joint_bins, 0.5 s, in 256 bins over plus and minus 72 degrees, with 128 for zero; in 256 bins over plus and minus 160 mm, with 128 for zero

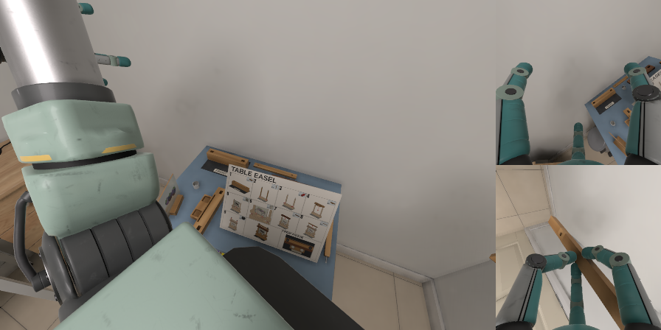R joints 116 57 -117 115 -139 75 -119, 585 -325 432, 64 -8 -77, 74 -24 63, 14, tips 0 -12 143, 16 5 145, -15 4 145. L joints 157 25 67 117 -35 -145 6, 214 593 665, 95 9 -30, 8 -100 -4, 142, tips 0 82 147, 71 -41 147, -71 -41 147. Torso joints 490. Base. Head 42 46. Camera 84 53 786, 52 46 -72, 66 -75 0

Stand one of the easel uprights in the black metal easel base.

128 128 128 128 128 128 128 0 128 128 128 128 128 128 128 128 128 128 128 128 128 128 128 128 255 128 128 128 128 128 128 128 128 128 128 126 136 133 128 128
